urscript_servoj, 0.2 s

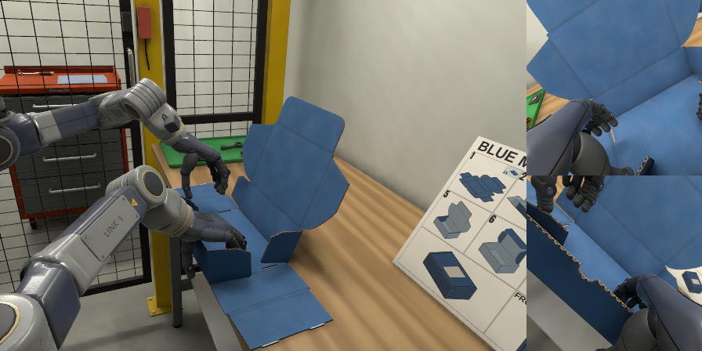R joints 37 93 -86 104 61 -63 52, 526 -58 861, 11 4 -99, 92 38 12, 77, tips 15 1 124, 21 92 126, 4 94 125, -13 93 122, -28 93 108. L joints 36 96 -71 99 65 -91 77, 531 112 932, 3 -16 -99, -97 -24 1, 61, tips 15 -9 124, 21 -85 126, 4 -85 126, -13 -85 122, -27 -87 109. Torso joints 402. Base. Camera 453 -671 1321, 24 88 -40, 97 -24 6
servoj([0.6472, 1.6296, -1.5034, 1.8174, 1.0588, -1.1046, 0.9102]) # right
rq_move(52) # right
set_thumb([0.015, 0.001, 0.124]) # right
set_index([0.021, 0.092, 0.126]) # right
set_middle([0.004, 0.094, 0.125]) # right
set_ring([-0.013, 0.093, 0.122]) # right
set_little([-0.028, 0.093, 0.108]) # right
servoj([0.6310, 1.6691, -1.2371, 1.7337, 1.1326, -1.5866, 1.3418]) # left
rq_move(92) # left
set_thumb([0.015, -0.009, 0.124]) # left
set_index([0.021, -0.085, 0.126]) # left
set_middle([0.004, -0.085, 0.126]) # left
set_ring([-0.013, -0.085, 0.122]) # left
set_little([-0.027, -0.087, 0.109]) # left
set_torso([0.402])
set_base([0.000, 0.000, 0.0000])

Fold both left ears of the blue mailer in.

servoj([0.6313, 1.6200, -1.5203, 1.7818, 1.1001, -1.1123, 0.8803]) # right
rq_move(46) # right
set_thumb([0.014, 0.001, 0.124]) # right
set_middle([0.004, 0.097, 0.127]) # right
set_little([-0.028, 0.093, 0.107]) # right
servoj([0.6687, 1.6802, -1.2161, 1.7408, 1.1500, -1.6038, 1.3006]) # left
rq_move(87) # left
set_thumb([0.015, -0.007, 0.124]) # left
set_ring([-0.013, -0.084, 0.122]) # left
set_torso([0.401])
